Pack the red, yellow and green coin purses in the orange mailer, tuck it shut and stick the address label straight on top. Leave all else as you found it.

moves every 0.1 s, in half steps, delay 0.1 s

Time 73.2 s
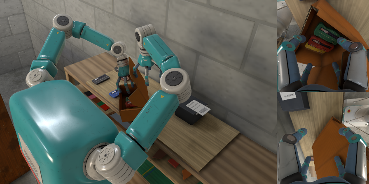C537 R517654483511599509402510514098t500444624i557500623m500555624r443500623e534616411 L496687503530589465519531593089t500551623i558500622m500449623r454500624e411617533

L494508495i524500493r489500497
L494506495i522500494r488500497
R501500498500498500500m500505499 L495506493497498500500i521500495r487500497
R504500498500496500500 L498506490497494500500i520500495
R510500498500490500500 L501506486497490500500i518500496r486500497
R515498497500484500500m500505499 L504506480497484500500t500499500i508500499m500502500r493500499
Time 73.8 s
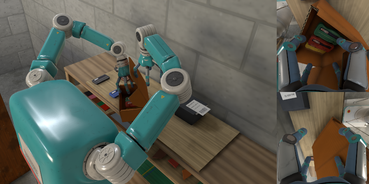C537 R518654483510599509401509512099t500444624i557500623m500556623r443500623e534616411 L496687503530589465517531594088t500551623i559500622m500449623r453500624e412617533

R518498497500482500500 L505506478498480499500t500495500i492500501m500509500r504500499
R520498498501482498500 L508504478498480499500t500490500i482500501m500515499r512500499
R521498499501482498500 L508502478498482499500t500488499i479500500m500517498r515500498
R523496498500482500500m500501500 L509498479498482499500t500494499i489500500m500508499
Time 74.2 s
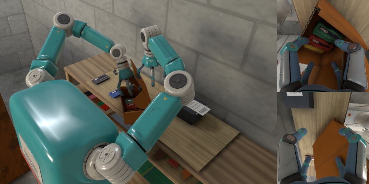C537 R522654482509599510400509497103t500444624i557500623m500560623r443500623e537618409 L498688499535589469504531595067t500542623i545500623m500462623r463500623e414613531

R521496499500482500500m500498501 L509496482498480499500t500492499i491500499m500507499r510500499
R520498501500482500500m500497501 L511496483500482500500i496500499m500503500r506500500
R523500503500482500500 L510498485500482500500t500504501i504500500m500491501r488500501
R526502506499484502500m500498500 L511498486499482502500t500515500i513500500m500482501r479500501
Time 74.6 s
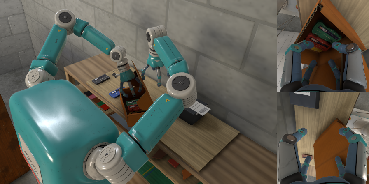C537 R527654482507599511402509485101t500444624i557500623m500558623r443500623e539619408 L500688496538589473492532594057t500537622i537500623m500467622r471500622e416610528

R525502507497484503500 L514498489499482502500t500517500r479500501
R524502509496482502500 L516500490497482503500t500513499i508500500
R524504512496484502500 L516500490497482503500t500508500
R524504512497484503500 L516500490497484503500t500503500r495500499
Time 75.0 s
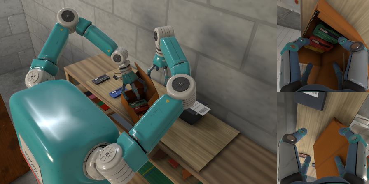C537 R533655484504599510404507472099t500444624i557500623m500556623r443500623e539621409 L503688493539589477478533592092t500556623i549500623m500450623r451500624e421606524

R523504513497484503500m500501500 L516502493495484503500i502500500r495500499
R523504513497484503500 L516502493495484503500t500498500
R518504512496486502500 L512504494497486503500t500496500i504500500
R514502509497490500500m500502500 L509504495497490503500t500495500r497500499
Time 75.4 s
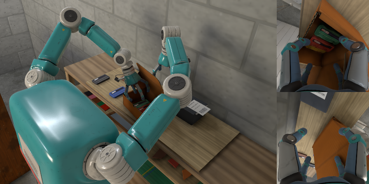C537 R538657487499600507409502460099t500444624i557500623m500556623r443500623e535624414 L507688492540590480466534588093t500556623i548500623m500450623r449500623e426603520

L505504497497494503500i505500500
R502498501 Lt500497501i506500500
R500498500500500500500 Lt500497501i507500500
L500504500497500500500
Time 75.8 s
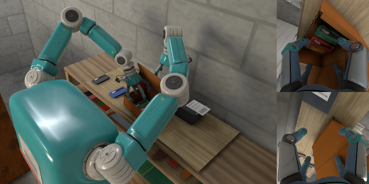C537 R539657488499600507409502458099t500444624i557500623m500556623r443500623e534624415 L508688491539590481463534587088t500551623i548500623m500450623r449500623e427603519

Rr501500500 Lt500498500i508500499r498500499
R501498498t500509500i491500500m500492500r509500500 L498500499i508500500
R505496497t500511500i489500500m500489500r512500500 L495496496i509500500
R512492492t500510500i489500500m500489500r512500500 L492490494r497500500
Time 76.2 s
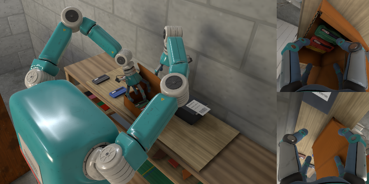C537 R540657488499600507409502458086t500451624i550500623m500550623r450500623e535624415 L508688491539590481463535586087t500549623i549500624m500450623r450500623e427603519

R517488485i489500500m500489500r512500500 L486480491t500501500i509500499
R523488475501502498500t500504500i488500500m500488500r512500500 L482472491
R529488467503502497500t500504500i488500500m500488500r512500500 L478468490i500500499r499500500
R532488457504504495500t500507500i488500500m500488500r510500500 L475462490i495500500r501500500
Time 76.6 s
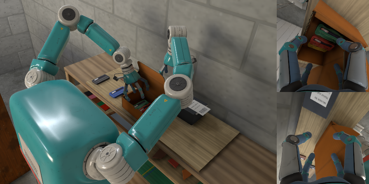C537 R544655484500600507409503459069t500457624i539500623m500539624r462500623e537623412 L505684490539590480463535586088t500551623i557500623m500450623r447500623e424601519

R532490444508508493500t500512500i494500500m500494500r505500500 L471458492r502500500
R536492434510510490500t500507499i498500499m500498499 L469454493
R538494428509512489500t500505498i492500498m500492498r509500498 L472450493i498500500
R534494430509512489500t500504500i498500500m500498500r502500500 L477454497
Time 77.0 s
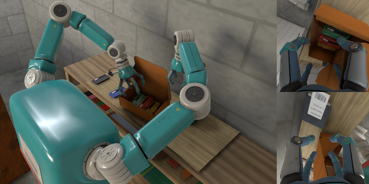C537 R553654470508599513407512466050t500467623i530500623m500530623r470500623e551622393 L498674488539590480463535586088t500551623i552500623m500450623r449500623e414597518

R529494436509510489500t500504499i495500499m500495499r504500499 L483466499
R526496449508508491500t500509498i491500497m500490497r509500497 L490480500
R516496464505506494500t500501500i499500500m500499500r501500500
R508496481i504500501m500505501r496500501
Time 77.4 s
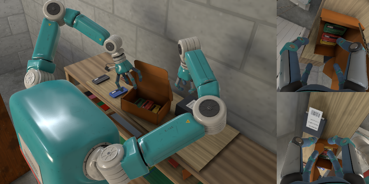C537 R559653459516597518406520473035t500474622i523500621m500522621r477500621e556622380 L496670488539590480463535586088t500551623i551500623m500450623r449500623e410596518

Ri506500502m500507502
hold
hold
hold
hold
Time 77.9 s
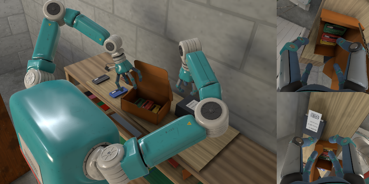C537 R559653458516597518406521473045t500471623i529500623m500529623r471500623e557622379 L496670488539590480463535586088t500551623i551500623m500450623r449500623e410596518

hold
R497496497
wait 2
L498496499i499500500m500501500r501500500
R497498500501498498500 L497490497506504499500t500492500i490500500m500510500r510500500
R493500502501494498500 L493484497511510499500t500489500i487500500m500513500r513500500
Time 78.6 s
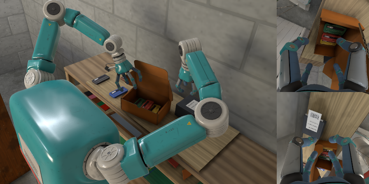C537 R559653458516597518406521473045t500471623i529500623m500529623r471500623e557621379 L496670488539590480463535586088t500551623i551500623m500450623r449500623e410596518

R489504504503488497500 L487474494518518499500i488500500m500512500r512500500
R484508507505482497500 L483464496524524499500t500489500i488500500m500512500r512500500
R477510510507478495500 L480460499530528498500t500488500i489500500m500510500r511500500
R474510510505474494500 L478464505534532499500t500497499i496500499m500505499r505500499
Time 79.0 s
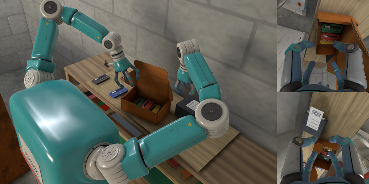C537 R557655460516596523410524464045t500471623i529500623m500529623r471500623e557623378 L493664488538592489477521595058t500536624i536500623m500465623r465500623e407592515

R474512513506472492500 L476470514536534501500t500493498i489500498m500511498r511500498
R473514514508470493500 L476478524534534502500t500498500i499500500m500501500r501500500
R473514514508470493500 L476484532535534505500t500494499i494500499m500505499r505500499
R473512514508470493500 L475490537533534506500t500499501i501500501m500498501r498500501e483508512
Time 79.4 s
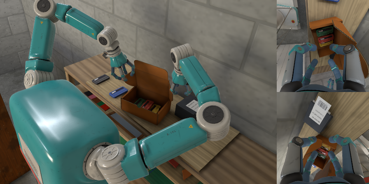C537 R551658463515594531421530447045t500471623i529500623m500529623r471500623e559626378 L488659493536593504502495600044t500530623i528500622m500472622r472500622e402590514

R474512513508472493500 L480498538533532506500t500498499i496500499m500504499r504500499e489512514
R474512513507472495500 L485506537533532506500t500501501i502500501m500498501r498500501
R478510511505476494500 L493512531532532508500
R482508509505480494500 L500516526528528510500
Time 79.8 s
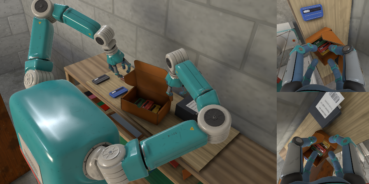C537 R546661466512592538435537433045t500471623i529500623m500529623r471500623e560628378 L485659501535592519527471592042t500528623i527500622m500473622r473500622e401592516

R486504504504486498500 L503516518521520506500
R493502502503492500500 L504512508513512503500
R496500499 L500504503506506502500
hold
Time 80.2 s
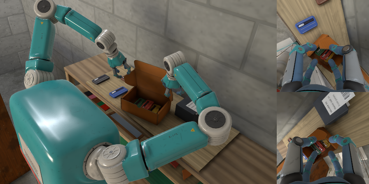C537 R544663468510590542443540428045t500471623i529500623m500529623r471500623e560630378 L486662505534590527541460582045t500529623i529500623m500471623r471500623e403592516

L498498499
hold
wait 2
R500500503500498500500t500504500i495500500m500495500r504500500 L503500500t500494500i496500500m500505500r505500500
R501506508498496499500 L506504502500498500500
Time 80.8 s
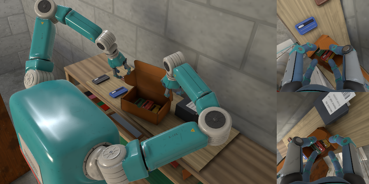C537 R543663468510590542443540428045t500471623i529500623m500529623r471500623e560630378 L486663505533590527541460582044t500529623i529500623m500471623r471500623e404592516

R501512514498494499500t500504500i495500500m500495500r504500500 L511510506500496500500t500494500i495500500
R502516517500492497500t500504500i495500500m500495500r504500500 L517514508500496497500t500494500i495500500m500505500r505500500
R503518518500494497500t500504500i495500500m500495500r504500500 L518518509t500495500i495500500m500505500r505500500
R502520517498496499500t500504500i495500500m500495500r504500500 L517518508500498500500t500494500i495500500m500505500r505500500
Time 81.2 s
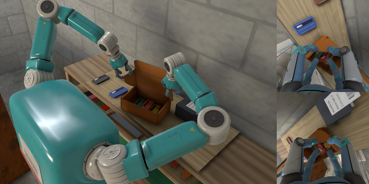C537 R544666470509591541446540426035t500476623i523500623m500524623r476500623e560631380 L488665506533590527539460583032t500522623i524500623m500476623r476500623e406593516

R502520517500498500500t500504500i495500500m500495500r504500500 L512518507t500494500i495500500m500505500r505500500
R501518514t500504500i495500500m500495500r504500500 L511518506t500494500i495500500m500505500r505500500
R500514510t500504500i495500500m500495500r504500500 L508512506t500494500i495500500m500505500r505500500
R498508506t500504500i495500500m500495500r504500500 L505506504t500494500i495500500m500505500r505500500
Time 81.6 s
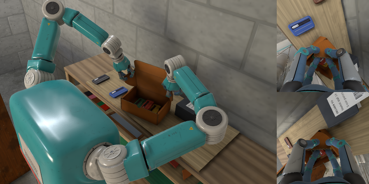C537 R545671474509591541448540424024t500481623i518500623m500518623r480500623e560634384 L492670508533590528539461583019t500514623i518500623m500482623r482500623e411594517

R497502503t500504500i495500500m500494500r504500500 L502502501t500494500i495500500m500505500r505500500
Rt500504500i495500500m500494500r504500500 Lt500494500i495500500m500505500r505500500
Rt500504500i494500499m500494499r505500500 Lt500501500i495500500m500505500r505500500
Rt500504500i494500499m500494499r505500500 Li495500500m500501500
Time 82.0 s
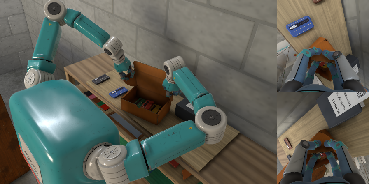C537 R545672475509591541448540425012t500486623i511500623m500511624r485500623e559635384 L492671509533590528538460583007t500507624i512500623m500487624r487500624e412595517

Rt500504500i496500500m500498499r505500500 Li494500500m500500499r500500499
Rt500504500i500500499r505500500 L498498499i494500499
Rt500504500i500500499m500500499r505500500 Lt500498499i498500499m500503499r504500499
Rt500501499i496500498m500496498r503500498 Lt500494497i492500495m500510496r511500496
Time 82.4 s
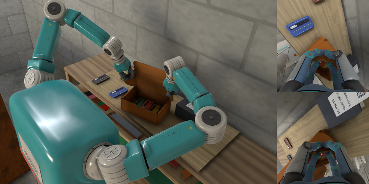C537 R545672475509591541448540425007t500490623i510500624m500510624r489500624e559635384 L492671509533590528538460583009t500509624i508500624m500487623r488500623e412595517

Rt500504497i488500495m500489495r508500495 Lt500490494i486500491m500516492r516500492
Rt500509494i483500491m500484491r514500491 Lt500490494r515500491
Rt500510494i482500490m500483490r516500490 Lt500492496i489500493m500511494r512500493
Lr511500494
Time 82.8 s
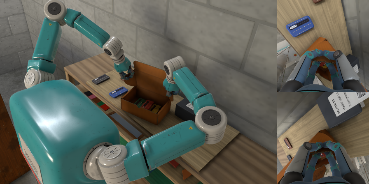C537 R545672475509591541448540424003t500492622i508500623m500508623r491500622e559635384 L492671509533590528538460583004t500507623i507500623m500491623r491500623e412595517

Lt500493496
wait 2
R497496495500504500500
R496496492502510501500 L501496498
R493496487502516501500 L506496499498502499500
R490496484500522503500 L510496500
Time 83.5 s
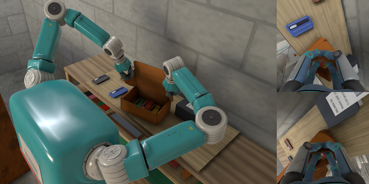C537 R544672474511590541443540428003t500492622i508500623m500508623r491500622e560634384 L493671509533590527539461583004t500507622i507500623m500491623r491500623e412595517

R488496483502526504500 L512496502497502497500
R488496483502526504500 L512498502497502497500i489501494m501510495r511501494e506500499
R490498484502526504500 L514498501497502497500i489501494m501510495r511501494
R489498486502526504500 L514496501497502497500i489501494m502510495r511501494
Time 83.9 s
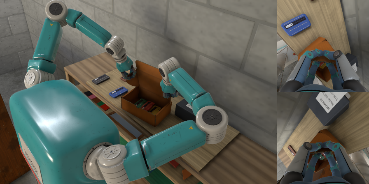C537 R542672471517590539429539442003t500492622i508500623m500508623r491500622e559632383 L496671509535590524540462584004t500507622i507500623m500491623r491500623e414596517

R487498487502526504500 L514496501i489501494m502510494r511501494
R487496487500526503500 L513496500498502499500i489501494m502510494r511501494
R486496486500526503500 L514496499497504497500i489501494m502510494r511501494
R486498486502526504500 L514496499i489501494m502510495r511501494
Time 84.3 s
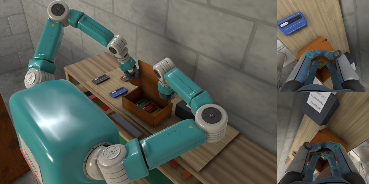C537 R540672468522591536417537458003t500492622i508500623m500508623r491500622e559631383 L499671510536591522541463584004t500508623i508500623m500491622r491500623e415597518

R487498487502526504500 L514496499498502499500i489501494m502510495r511501494
R489498488502526504500 L515496497497502500500i489501494m502510495r511501494
R486498489502526504500e492484507 L513496497496502499500i489501494m502510495r511501494
R486496491500524503500e493484505 L508498499i489501493m502510494r511501494
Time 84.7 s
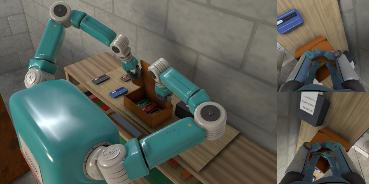C537 R538672465527591532410535476003t500492622i508500623m500508623r491500622e558629384 L503671510537591519542465584004t500508623i508500623m500490623r491500623e417598518

R491496492500518503500e495492506 L506496499498502499500t501492496i489501493m502510494r511501494
R494496495502512501500e498500506 L504496498t501492496i489501493m502510494r511501494
R495496496 Lt501492496i489501494m502510495r511501494
R497496497500502500500 Lt501492496i489501494m503510495r511501494
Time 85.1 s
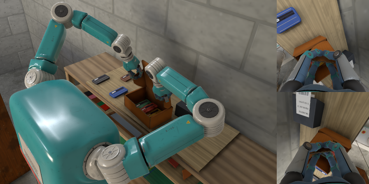C537 R536672464529591530407534485003t500492622i508500623m500508623r491500622e557628385 L504671510537591518542466584004t500507623i508500623m500490622r491500623e418598519

Lt501492496i488501494m503510495r511501494
Lt501492496i488501494m503510495r511501494
R497498500 Lt501492495i488501493m503510494r511502494
R496498502502508501500m501485491r514500492 L499498494498492499500t501492495i488502493m503510494r511502494
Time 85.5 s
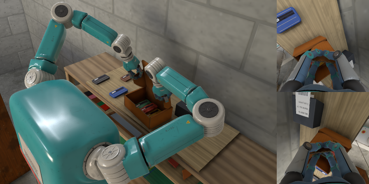C537 R536672464529591530407534485003t500492622i508500623m500508623r491500622e557628386 L504671510537591518542466584004t500507623i507500623m500490623r491500623e418598519

R495498503503516503500m501485491 L502498491497482497500t501492495i488502493m503510495r511502494
R492500507505528507500m501485491 L503498487494470498500t501492496i488502493m503510495r511502494
R490500510505540509500m501484491 L504500483491460498500t501492496i488502493m503510495r511502494
R487500510505544509500m501485491 L505500481491456498500t501491495i487502492m503512494r512502493
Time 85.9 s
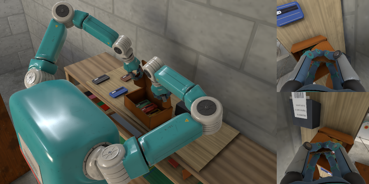C537 R535672465530591527405531502003t500492622i508500623m500508623r491500622e556627388 L504671508535591521527468591004t500507623i507500623m500490623r491500623e420597517

R486502511508542506500m501485491 L505500481491456495500t501490494i485502491m503513493r514502492
R483506505510534503500m501485491 L498506480495464491500t501489493i484502490m503515491r515502491
R481512498513524497500m502484491 L492510481500476487500t501489494i484502490m503515491r515502491e506482474
R480518489512508492500m502484491 L487516481506490487500t501490493i485502490m503515491r515502491
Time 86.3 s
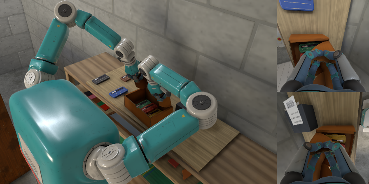C537 R532674467535591524409527530002t500492622i508500623m500508623r492500622e553627393 L505672504533591527498473596003t500507622i507500623m500491623r491500623e425594512

R481522482510494488500m502484491 L480520484509504486500t501490494i485502491m504514492r515502492
R484526479508482483500i483500489m502485490 L476526488513518487500t501489494i486502492m504514492r514502492
R486526479507476482500m502484490 L475528493513524490500t501489494i486502492m504514492r514502492e486504514
R491522482506478487500m502484490 L480522496511522493500t501489494i485502491m504514492r514502492e486516527
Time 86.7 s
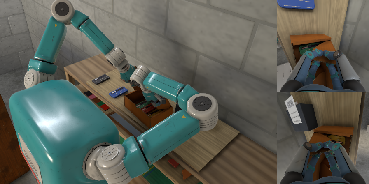C537 R529678463543583535410536526002t500492622i508500623m500508623r492500622e555628392 L500677502546583532501463593003t500507623i507500623m500491623r491500623e422591509

R493514489503484493500m502484490 L486516499507516495500t501489494i484502490m504514492r514502492e489518527
R496508492501490496500m502484490 L491510498501510498500t501489494i484502490m504514491r514502492
R498504496498496499500m502484490 L496506499t501489493i485502490m504515491r514502491
Rm502484490 Lt501489494i485502491m504515491r514502492
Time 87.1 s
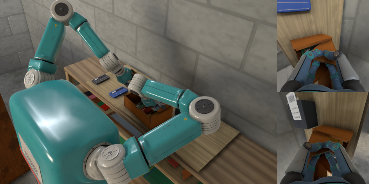C537 R528680462544580540410539520002t500493622i508500623m500508623r491500622e556629390 L499679501551580532506459591003t500507623i507500623m500491623r492500623e421593512

Rm502484490 Lt501489494i485502491m504514491r514502492
Rt500506497i487500492m502488493r511500494 Lt501490494i486502491m504514491r513502492
R498500499t500502499i495500498m501496498r504500498 Lt501489493i485502490m504514491r513502492
R498496499t500499500i501500500m500501500r499500500 Lt501489493i485502490m504514491r513502492
R494494495t500498500i502500500m500502500r498500500 Lt501489494i486502491m504514491r513502492
R489490491t500497500i503500500m500503500r497500500e498486496 Lt501490494i486502492m504514492r513502493
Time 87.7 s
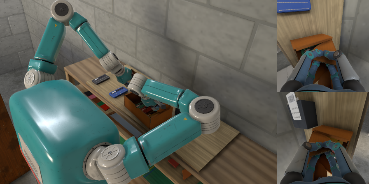C537 R528680462544581539410539520005t500491622i509500624m500510624r490500623e556629390 L499679501551580532506459591003t500507622i507500623m500491623r491500622e421593512

R481484482t500496500i504500500m500504500r496500500 Lt501490494i486502492m504514492r513502493
R475478474t500488500i513500499m500512499r488500500 Lt501490494i486502492m504514492r513502493
R475474467t500490500i511500499m500510499r490500500 Lt501490494i486502491m505514492r513502493
R485474462496500502500t500493501i508500500m500507500 Lt501490494i486502491m505514492r513502493
